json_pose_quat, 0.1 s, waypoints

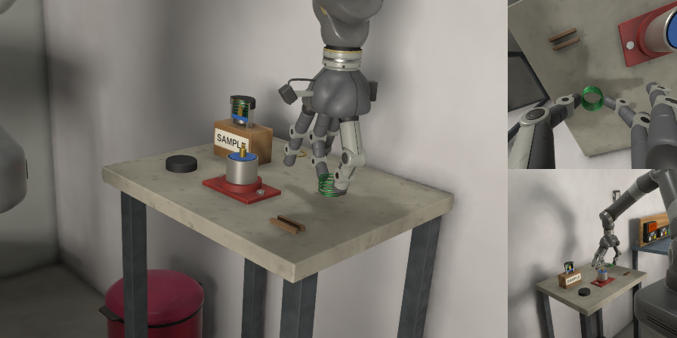R 621 -148 857, 0 0 -100, 22 98 0, 37, tips 0 -32 176, 30 101 174, 0 29 178, -30 100 174. Base. Camera -20 -857 1187, 54 78 -33, 83 -55 4
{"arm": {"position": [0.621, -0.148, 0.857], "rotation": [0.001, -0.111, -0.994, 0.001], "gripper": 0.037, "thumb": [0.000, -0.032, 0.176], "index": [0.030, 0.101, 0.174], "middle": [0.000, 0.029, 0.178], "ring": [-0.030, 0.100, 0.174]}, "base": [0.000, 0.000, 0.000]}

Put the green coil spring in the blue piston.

{"arm": {"position": [0.619, -0.136, 0.892], "rotation": [0.001, -0.081, -0.997, 0.001], "gripper": 0.023, "thumb": [0.000, -0.026, 0.175], "index": [0.030, 0.098, 0.176], "middle": [0.000, 0.020, 0.175], "ring": [-0.030, 0.098, 0.176]}, "base": [0.001, 0.000, 0.000]}
